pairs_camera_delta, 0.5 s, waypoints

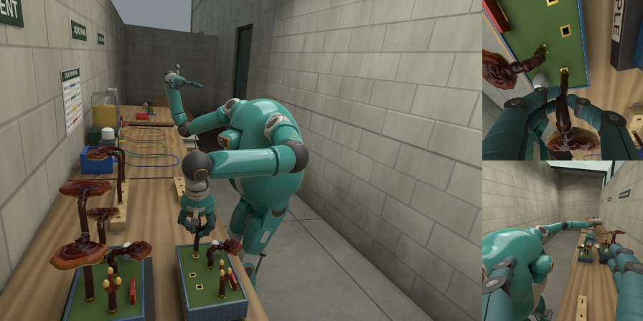R -269 -368 1431, 53 38 -75, -83 8 -55, 126, tips 0 -75 146, 12 74 147, -12 74 147. L -123 197 831, -8 79 61, -100 -8 -3, 7, tips 0 13 145, 12 -10 146, -12 -12 147. Base. Camera 616, 10 -94 -31

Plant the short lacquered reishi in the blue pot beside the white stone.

R: position x=+0 y=-1 z=+0 rotation rx=-0.2 ry=+0.1 rz=-0.1 | L: position x=-1 y=+12 z=+4 grip=-7 thumb thumb_x=+0 thumb_y=-11 thumb_z=-5 index index_x=+0 index_y=+6 index_z=-2 middle middle_x=+0 middle_y=+10 middle_z=-4 | base forward=+0 left=+0 turn_left=+0.0
